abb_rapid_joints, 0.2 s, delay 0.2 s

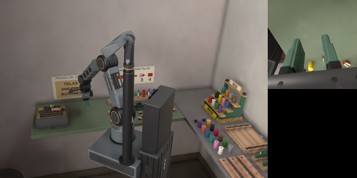R joints 22 20 114 1 46 -63, 438 -153 124, 0 1 -100, 64 -77 -1, 33. Torso joints 526. Base. Camera -564 1139 1095, 39 -79 -47, -89 -45 3
MoveAbsJ [22.3,20.3,114.0,0.9,45.9,-62.7], vmax, fine, tool0;
g_MoveTo 33.1;
Set_torso [526.4];
Set_base [0.0,0.0,0.0];

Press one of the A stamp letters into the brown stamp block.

MoveAbsJ [39.0,13.9,123.6,0.6,42.9,-78.0], vmax, fine, tool0;
